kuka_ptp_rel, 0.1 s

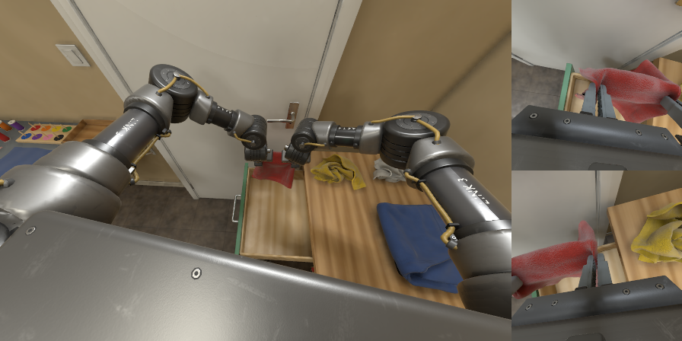R joints 81 4 -112 79 -60 -36 157, 621 -57 914, 52 -4 -85, 8 -99 10, 5. L joints 86 8 -122 91 -53 -35 -2, 599 93 914, 52 1 -85, 11 -99 6, 6. Torso joints 850. Base. Head 12 56. Camera 120 14 1533, 55 12 -83, 21 -98 0

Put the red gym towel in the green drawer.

R: PTP_REL {A1 -1.62, A2 0.10, A3 -0.58, A4 -1.46, A5 3.72, A6 -2.25, A7 -2.46}
R: GRIP(4.1)
L: PTP_REL {A1 -1.36, A2 -0.70, A3 -1.31, A4 -1.83, A5 2.17, A6 -2.34, A7 -1.25}
L: GRIP(4.6)
